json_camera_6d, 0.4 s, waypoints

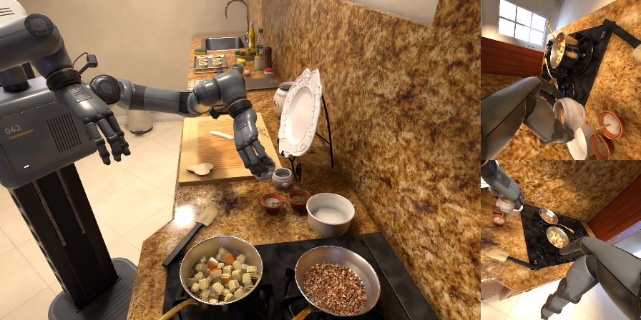R -298 -35 695, 3 84 54, 78 32 -54, 96, tips 17 -13 122, 29 106 124, 6 107 125, -18 107 121. L 57 5 832, 59 72 37, 15 -55 82, 56, tips 17 -11 124, 27 -85 125, 6 -83 124, -15 -78 121. Camera 640, -4 -84 -54
{"right": {"position": [-0.298, -0.035, 0.695], "rotation": [0.630, -0.438, 0.642, 0.776, 0.318, -0.545], "gripper": 0.096, "thumb": [0.017, -0.013, 0.122], "index": [0.029, 0.106, 0.124], "middle": [0.006, 0.107, 0.125], "ring": [-0.018, 0.107, 0.121]}, "left": {"position": [0.057, 0.005, 0.832], "rotation": [-0.797, 0.424, 0.431, 0.151, -0.550, 0.821], "gripper": 0.056, "thumb": [0.017, -0.011, 0.124], "index": [0.027, -0.085, 0.125], "middle": [0.006, -0.083, 0.124], "ring": [-0.015, -0.078, 0.121]}}

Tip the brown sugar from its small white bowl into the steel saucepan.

{"right": {"position": [-0.298, -0.035, 0.695], "rotation": [0.629, -0.440, 0.641, 0.776, 0.318, -0.544], "gripper": 0.096, "thumb": [0.017, -0.013, 0.122], "index": [0.029, 0.106, 0.124], "middle": [0.006, 0.107, 0.125], "ring": [-0.018, 0.107, 0.121]}, "left": {"position": [0.034, 0.042, 0.744], "rotation": [-0.855, 0.454, 0.250, -0.046, -0.547, 0.836], "gripper": 0.041, "thumb": [0.020, -0.033, 0.121], "index": [0.026, -0.068, 0.123], "middle": [0.006, -0.078, 0.123], "ring": [-0.016, -0.077, 0.121]}}
